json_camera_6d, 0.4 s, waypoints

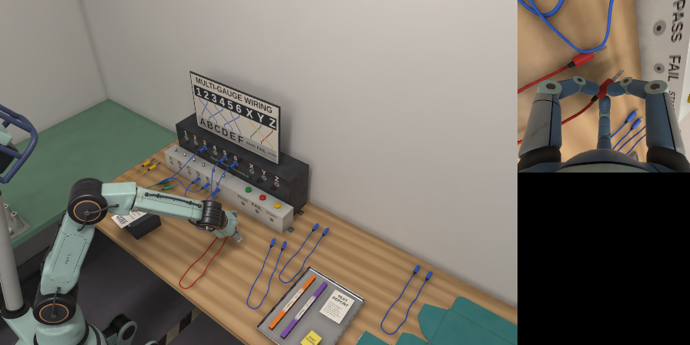R -95 209 1524, 23 32 92, 95 -26 -15, 14, tips 0 -16 132, 12 7 130, -12 9 132. Base. Camera 1186, -3 -76 -65
{"arm": {"position": [-0.095, 0.209, 1.524], "rotation": [-0.195, -0.910, 0.367, 0.954, -0.263, -0.145], "gripper": 0.014, "thumb": [0.000, -0.016, 0.132], "index": [0.012, 0.007, 0.130], "middle": [-0.012, 0.009, 0.132]}, "base": [0.000, 0.000, 0.000]}

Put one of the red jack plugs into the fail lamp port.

{"arm": {"position": [-0.060, 0.170, 1.461], "rotation": [-0.028, -0.965, 0.260, 0.907, -0.133, -0.399], "gripper": 0.000, "thumb": [0.000, -0.011, 0.129], "index": [0.008, 0.005, 0.127], "middle": [-0.005, 0.001, 0.127]}, "base": [0.000, 0.000, 0.000]}
